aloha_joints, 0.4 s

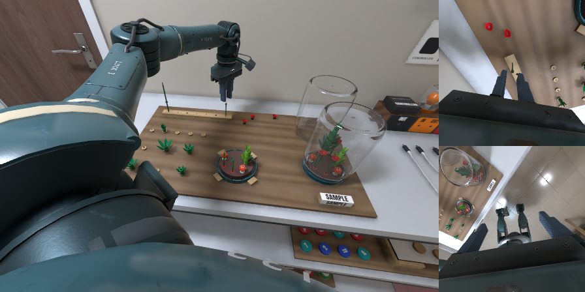R joints 154 13 -126 72 -28 100 -136, 408 -85 1274, 0 0 -100, 0 -100 0, 110. L joints 100 54 -109 52 -78 85 -91, 542 507 936, 0 -1 -100, -100 -4 0, 22. Torso joints 364. Base. Head 47 44. Camera 86 60 1296, 49 52 -70, 73 -69 0
[1.746, 0.949, -1.911, 0.912, -1.362, 1.475, -1.591, 0.20, 2.695, 0.225, -2.194, 1.265, -0.496, 1.752, -2.367, 1.00, 0.364, 0.000, 0.000, 0.000, 0.816, 0.770]

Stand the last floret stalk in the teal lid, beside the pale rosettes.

[1.722, 0.954, -1.912, 0.928, -1.367, 1.445, -1.580, 0.20, 2.695, 0.224, -2.194, 1.265, -0.496, 1.752, -2.367, 1.00, 0.364, 0.000, 0.000, 0.000, 0.816, 0.770]
